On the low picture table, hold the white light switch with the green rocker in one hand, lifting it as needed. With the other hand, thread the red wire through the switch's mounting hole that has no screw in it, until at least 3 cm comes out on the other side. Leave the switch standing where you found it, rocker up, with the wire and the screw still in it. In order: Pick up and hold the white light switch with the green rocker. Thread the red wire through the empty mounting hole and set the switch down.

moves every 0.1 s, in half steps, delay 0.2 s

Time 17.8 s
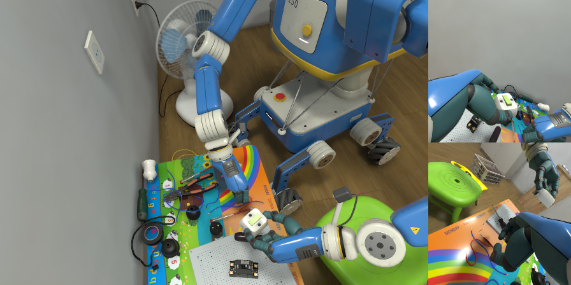C551 R500674344500600500535500406004t518534606i518561608m506544574e485623448 L511641308442547567575500566026t515482624i515427625m506455563e623578316

R510510508498528499500
R508510507499528502500
R508510507499528502500
R510510508500528500500
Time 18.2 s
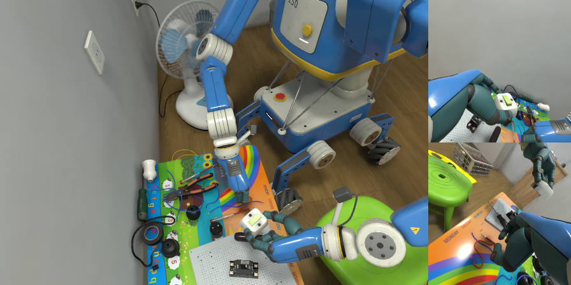C551 R502676345500600500516500401004t518534606i518561608m506544574e488628451 L511641308442547567575500566026t515482624i515427625m506455563e623578316

R510510508500528500500
R510512508500528500500
R510512508500530500500
R508510507500530500500
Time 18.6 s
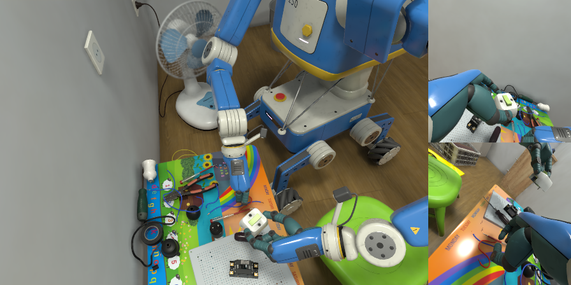C551 R504679347500600500497500400004t518534606i518561608m506544574e492632453 L511641308442547567575500566026t515482624i515427625m506455563e623578316

R508510507499528502500
R508510507499528502500e524514504
R510510508500528500500e515508501
R510510508500528500500e507502498
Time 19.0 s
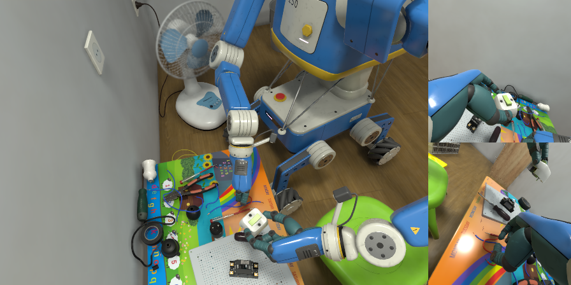C551 R505682348500600500478500402004t518534606i518561608m506544574e497636454 L511641308442547567575500566026t515482624i515427625m506455563e623578316

R510510508500528500500e508504496 Lt500489499i501512498
R508510507499526502500e508502496
R506512506500520500500e504498495
R503514503500514500500e498494495
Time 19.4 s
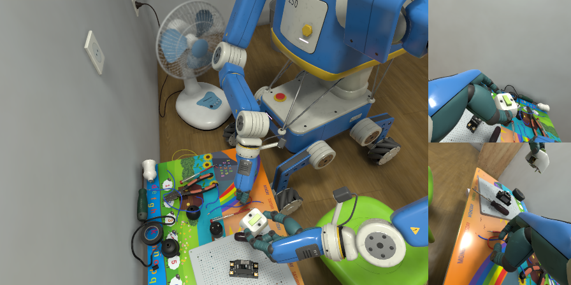C551 R507684349500600500460500408004t518534606i518561608m506544574e499637454 L511641308442547567575500566026t515482624i515427625m506455563e623578316

R501516503e493494495
R502518501e491494495
R499520502e491492497
R499518502e491492495
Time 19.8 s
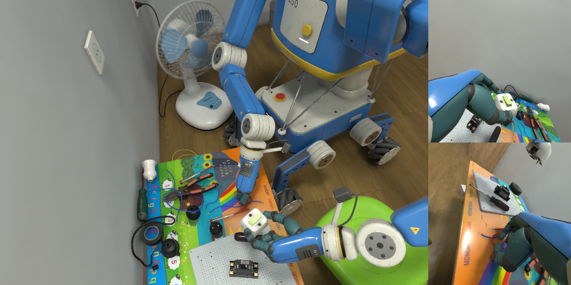C551 R508688349500600500455500411004t518534606i518561608m506544574e498636453 L511641308442547567575500566026t514483624i515427625m506455563e623578316

R499510502e492494497
Re497498497
hold
hold
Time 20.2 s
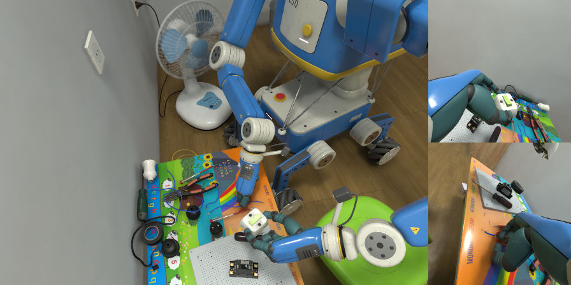C551 R507690350500600500455500411004t518534606i518561608m506544574e497635452 L511641308442547567575500566026t514483624i515427625m506455563e623578316

Rt500504500i500495500
R500498500
Ri501495500
Rt500502500i501495500
Ri501495500
Rt500502501i500496500
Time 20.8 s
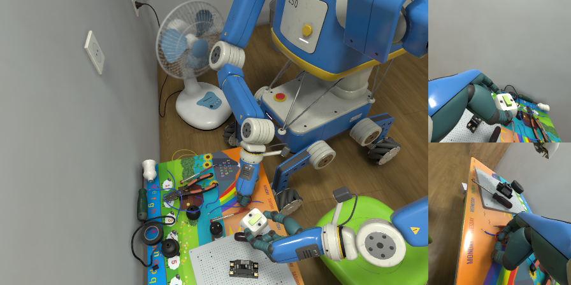C551 R507691349500600500455500411000t518537606i519556608m506544574e497635452 L511641308442547567575500566026t514483624i515427625m506455563e623578316

Rt500502500i500496499
Rt500504500i501495498
Rt500505500
hold
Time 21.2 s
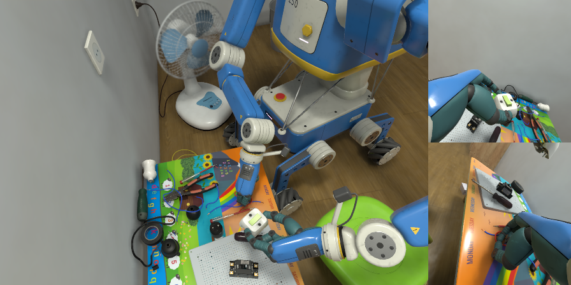C551 R507691349500600500455500411000t518539607i519552608m506543574e497635452 L511641308442547567575500566026t514483624i515427625m506455563e623578316

Rt500502498i500497498m500500499
Rt500504497i500494496m500500497
Rt500505496
Ri501494496m500500497
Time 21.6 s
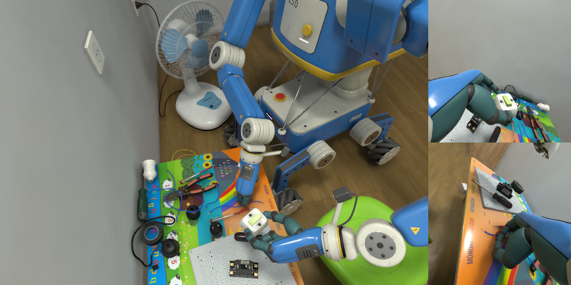C551 R507691349500600500455500411000t518540607i519552609m506544574e497635452 L511641308442547567575500566026t514483624i515427625m506455563e623578316

Rm500500497
Rm500500497
Rm500500497
R501498503m500500497
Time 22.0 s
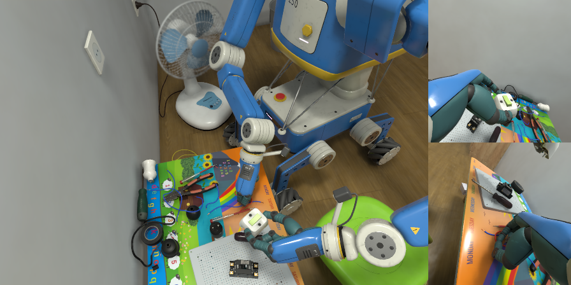C551 R507691349500600500455500411000t518539607i519551609m506544570e497635452 L511641308442547567575500566026t514483624i515427625m506455563e623578316

R504496508m500500497
R508492513m500500497
R506482513m500500497
R504472508
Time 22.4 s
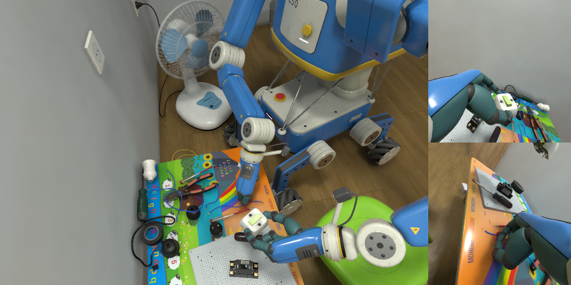C551 R508690351500600500455500411000t518540607i519551609m506544566e497635453 L511641308442547567575500566026t514483624i515427625m506455563e623578316

R498458495m500501498
R494448487498498499500
R489440477496496499500
R487436472496492499500
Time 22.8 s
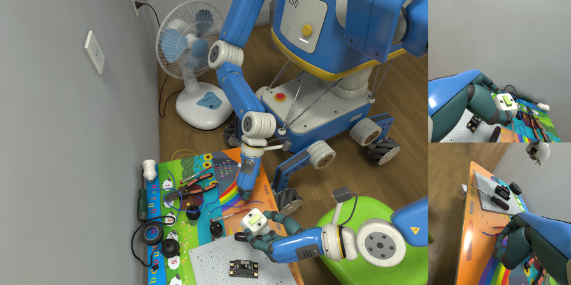C551 R508684350500600500455500411000t518540607i519551609m506545563e495634453 L511641308442547567575500566026t514483624i515427625m506455563e623578316

R486428474492488499500e472470483
R491420484490482498500
R497414503489480496500
R505416515489478496500
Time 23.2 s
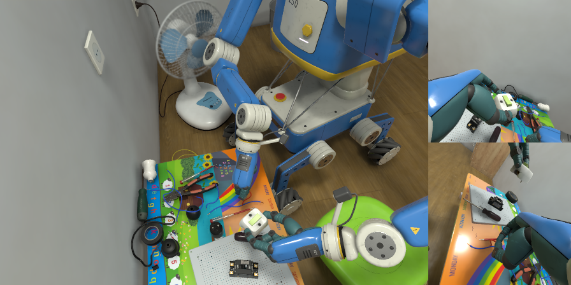C551 R506671345501600495462496408000t518540607i519551609m506545563e490629451 L511641308442547567575500566026t514483624i515427625m506455563e623578316

R507430517489482496500
R506452513492486497500
R502476507
hold
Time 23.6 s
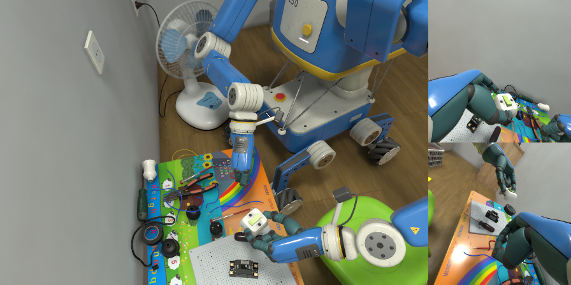C551 R506658348504599489473490404000t518540607i519551609m506545563e485627455 L511641308442547567575500566026t514483624i515427625m506455563e623578316

hold
hold
hold
hold
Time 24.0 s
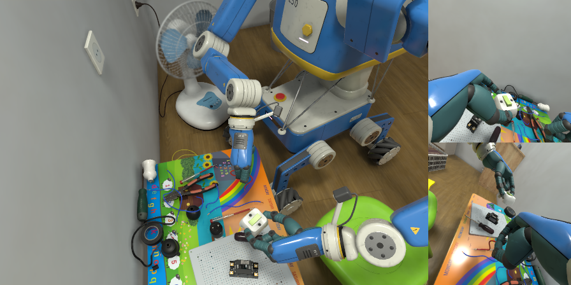C551 R507657348505599489474490404000t518540607i519551609m506545563e484627455 L511641308442547567575500566026t514483624i515427625m506455563e623578316

hold
hold
hold
hold
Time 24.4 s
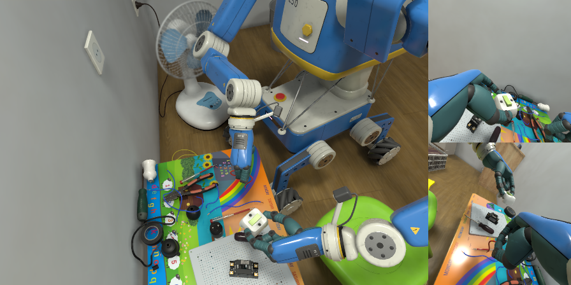C551 R507657348505599489474491404000t518540607i519551609m506545563e484627455 L511641308442547567575500566026t514483624i515427625m506455563e623578316

hold
R501494503 L502500507498502499500
R501492504498498499500 L503506516
R499486508496498501500 L506514530498504499500
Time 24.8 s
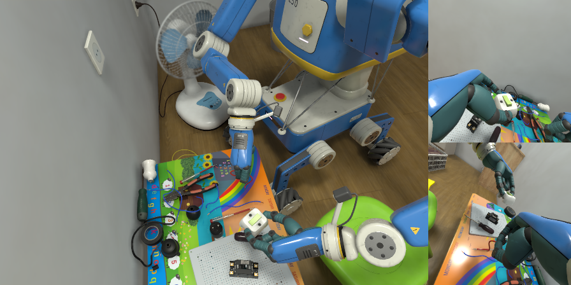C551 R507657348505599489474491404000t518540607i519551609m506545563e484627455 L511642308442547567576500565026t514483624i515427625m506455563e623578316

R500482513496498501500 L510524542496506499500
R500474517494496500500 L514534556495510496500
R500470519494494500500 L516542567495512496500
R498464523492492499500 L518546574495512496500t501487498
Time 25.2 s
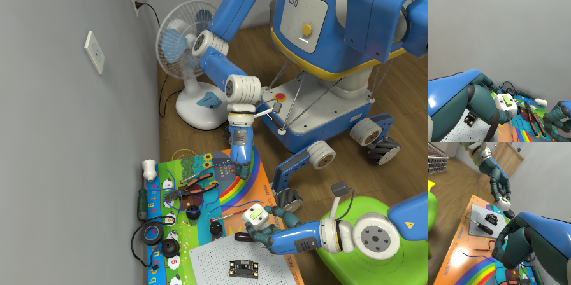C551 R507654350505599486476488404000t518540607i519551609m506545563e483627457 L513647315446549568578500562026t514483624i515427625m506455563e624580317

R499462525492492499500 L517548576493512495500
R499466532492492499500 L517548576493512495500
R500474536494494500500 L517548576493512495500
R499486538496496501500 L514546578495512496500
